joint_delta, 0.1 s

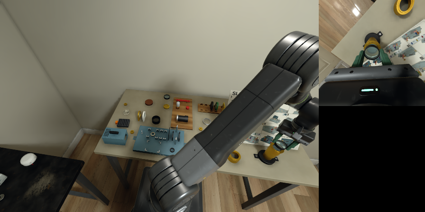R joints 52 50 72 -1 58 -17, 361 -498 146, -1 -1 -100, 57 82 -1, 46. Torso joints 526. Base. Camera -89 11 751, 70 12 -70, 17 -99 0

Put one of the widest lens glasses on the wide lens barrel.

R499511506500483501490 B500500500
